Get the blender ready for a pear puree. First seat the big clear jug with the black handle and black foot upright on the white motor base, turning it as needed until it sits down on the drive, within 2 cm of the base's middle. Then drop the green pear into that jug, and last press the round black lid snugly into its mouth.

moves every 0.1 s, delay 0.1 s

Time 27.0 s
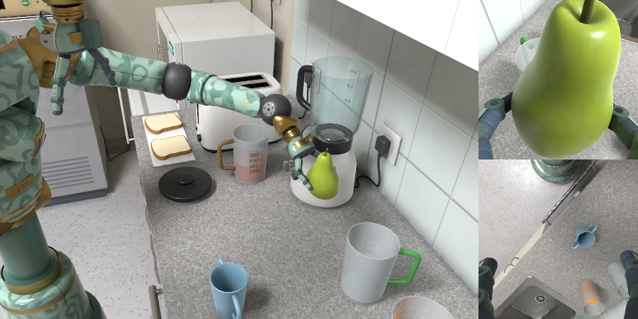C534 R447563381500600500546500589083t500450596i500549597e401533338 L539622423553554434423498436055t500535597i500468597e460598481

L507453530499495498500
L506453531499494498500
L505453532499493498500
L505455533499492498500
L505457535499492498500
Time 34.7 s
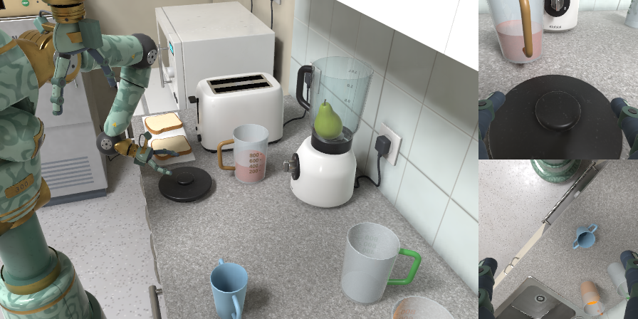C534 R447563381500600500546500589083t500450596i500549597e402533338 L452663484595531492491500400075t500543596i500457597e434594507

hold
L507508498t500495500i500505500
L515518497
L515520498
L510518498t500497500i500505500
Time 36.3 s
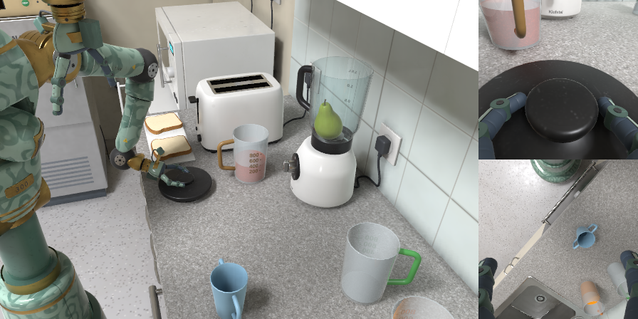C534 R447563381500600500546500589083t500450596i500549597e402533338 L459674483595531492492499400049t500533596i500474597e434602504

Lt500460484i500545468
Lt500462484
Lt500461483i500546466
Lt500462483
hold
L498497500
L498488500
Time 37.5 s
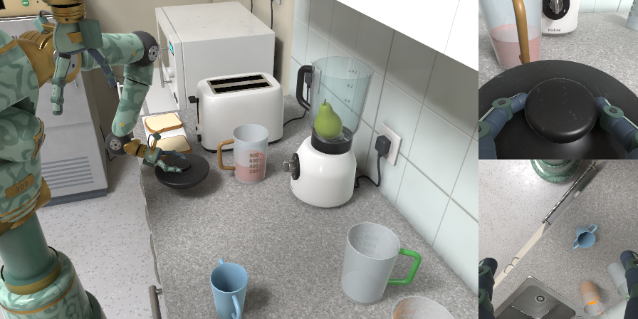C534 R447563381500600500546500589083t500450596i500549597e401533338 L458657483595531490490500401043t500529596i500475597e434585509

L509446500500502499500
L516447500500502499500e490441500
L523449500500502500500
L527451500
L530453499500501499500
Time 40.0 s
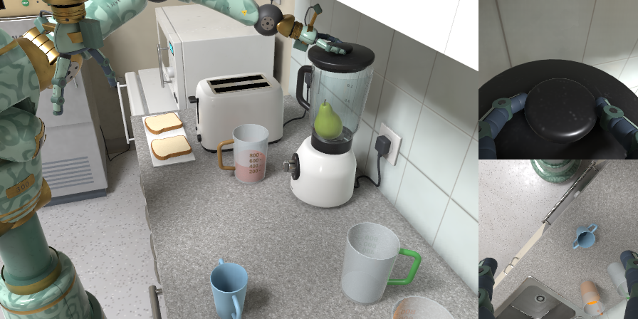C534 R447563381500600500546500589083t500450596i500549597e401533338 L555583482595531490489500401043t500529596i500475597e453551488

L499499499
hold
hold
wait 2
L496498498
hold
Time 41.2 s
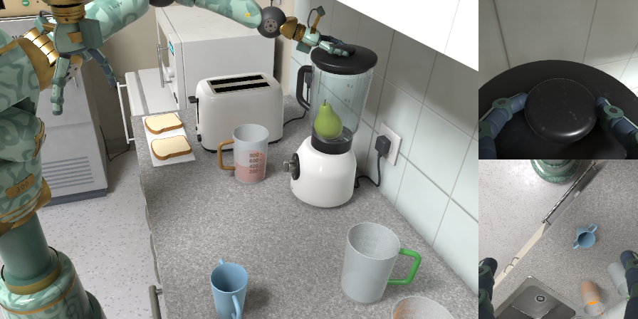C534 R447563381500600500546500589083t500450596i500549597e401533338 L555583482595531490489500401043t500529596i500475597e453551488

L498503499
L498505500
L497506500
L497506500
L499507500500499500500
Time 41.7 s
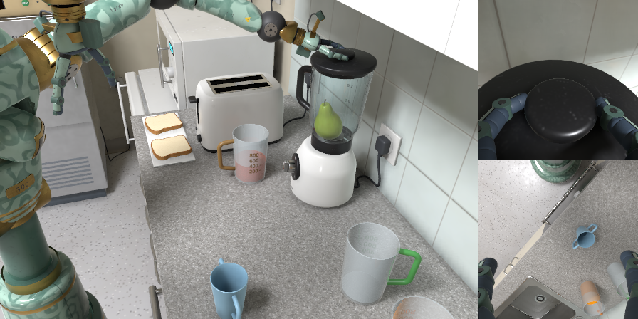C534 R447563381500600500546500589083t500450596i500549597e401533338 L555587482595530490489500401043t500529596i500475597e454553488

L499507500
L500508500
L501511502
L501512503
L501513502
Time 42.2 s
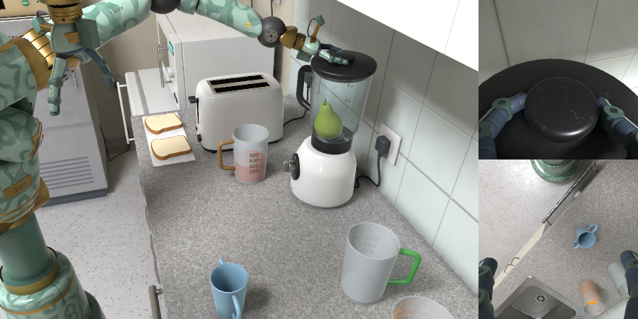C534 R446563381500600500546500589083t500450596i500549597e402533338 L556589482595529491490500400043t500530596i500476596e455556488

L502512502
hold
hold
hold
L501509502
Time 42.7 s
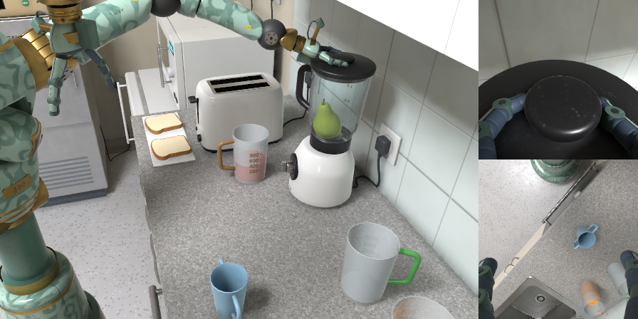C534 R446563381500600500546500589083t500450596i500549597e402533338 L556589482595529491490500400043t500530596i500476596e456557488

hold
hold
L501511502
L501512502
hold
L501512502
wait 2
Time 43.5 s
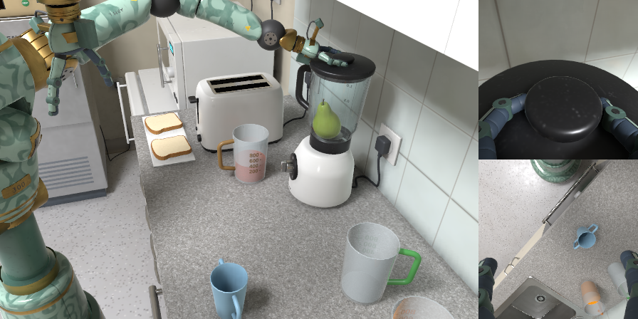C534 R446563381500600500546500589083t500450596i500549597e402533338 L555590482595528490490500400043t500530595i500476596e456557488

L501507500t500469490i500539479
L499502500t500489499i500516497
L499499500t500501500i500499500
L498498500t500503500i500497500
L497498499t500505500i500496500
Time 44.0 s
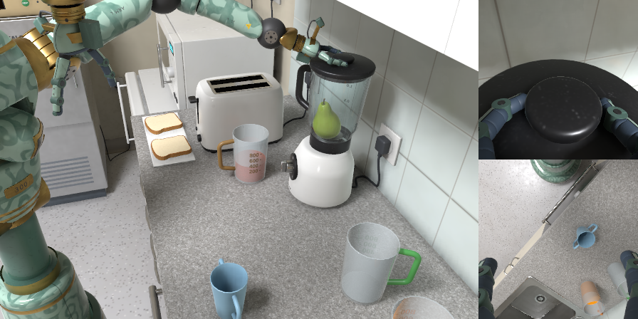C534 R447563381499600500546500589083t500450596i500549597e402533338 L556589482595531491490500400048t500533595i500474596e455554488

L496496499t500514500i500481500
L492490499500500499500t500518499i500476499
L488484500t500511501i500483500
L478481500t500501501i500495500
L468481501499500499500
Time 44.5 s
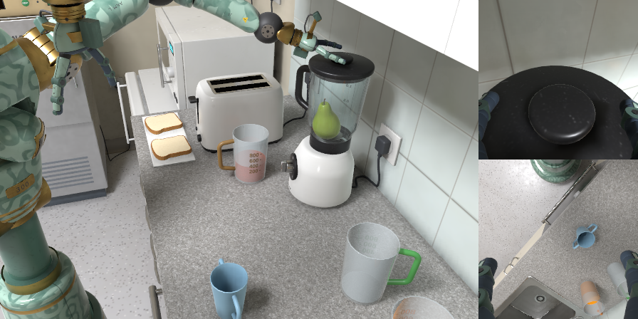C534 R447563381500600500546500589083t500450596i500549597e401533338 L551584482595530491490500400083t500549596i500453596e451547488

L458481503499500498500
L452482505
L454484506500500499500i500501500
L460487504499500499500
L468491503
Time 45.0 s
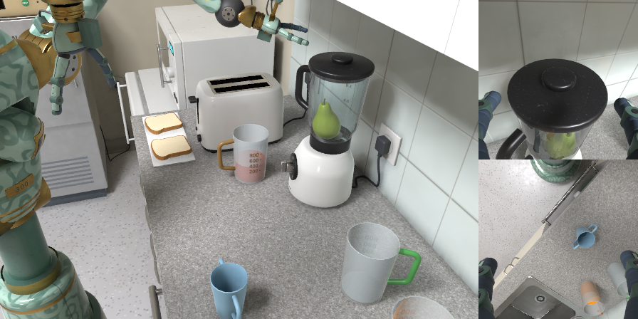C534 R446563381500600500546500589083t500450596i500549597e401533338 L529576485596527490490499400080t500546596i500455597e432533492

L477493502
L487495500
hold
L498499499
hold
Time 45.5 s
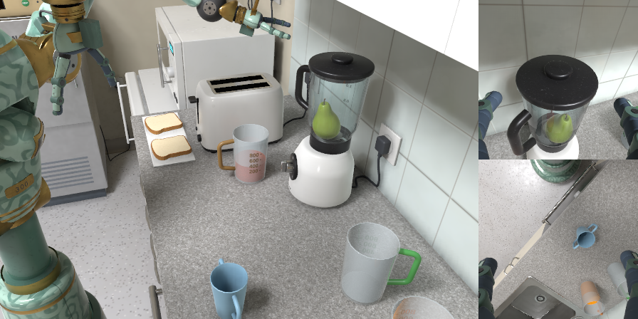C534 R447563381500600500546500589083t500450596i500549597e402533338 L523574485596527490490499400079t500546596i500455597e427530493

L498499500
hold
hold
hold
hold
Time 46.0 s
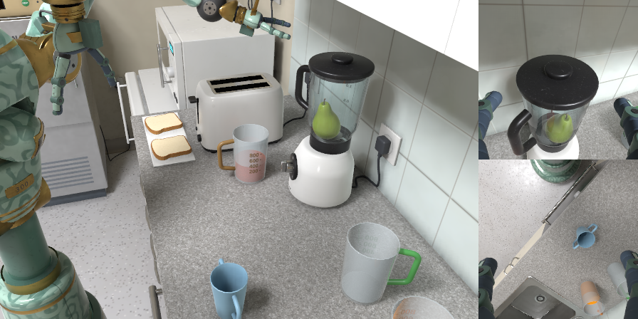C534 R447563381500600500546500589083t500450596i500549597e401533338 L523574485596527490490499400079t500546596i500455597e427530493

hold
hold
hold
hold
hold
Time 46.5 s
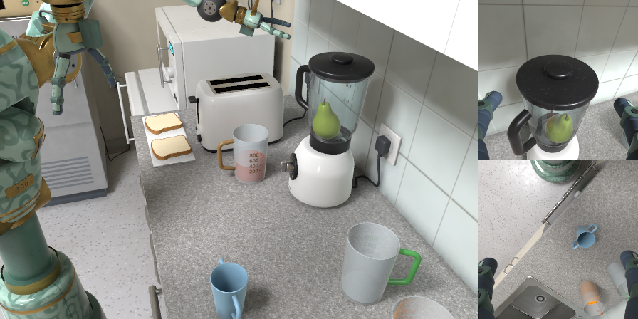C534 R447563381500600500546500589083t500450596i500549597e401533338 L523574485596527490490499400079t500546596i500455597e427530493

done
